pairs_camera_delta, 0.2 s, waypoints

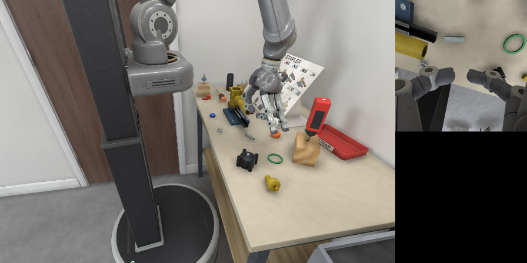R 216 -63 739, -11 84 54, 44 53 -73, 17, tips 0 -21 158, 30 119 162, 0 19 160, -30 125 157. Base. Camera 1295, -1 -84 -54

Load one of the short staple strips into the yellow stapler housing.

position x=+2 y=+3 z=-1 rotation rx=-0.2 ry=+7.2 rz=+5.5 grip=-1 thumb thumb_x=+0 thumb_y=+0 thumb_z=+0 index index_x=+0 index_y=+6 index_z=-6 middle middle_x=+0 middle_y=+0 middle_z=+0 ring ring_x=+0 ring_y=+0 ring_z=+0 | base forward=+0 left=+0 turn_left=+0.0
